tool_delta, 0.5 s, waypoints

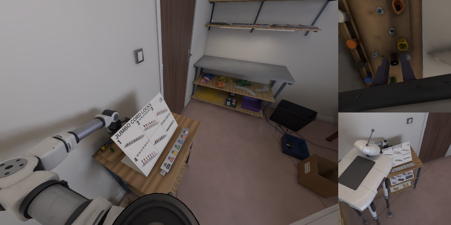R -309 636 434, 0 100 -1, 91 0 -42, 25. Base. Camera 678, 0 66 75, 100 0 0

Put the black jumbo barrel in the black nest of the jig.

R500499501500500500475 B500500500
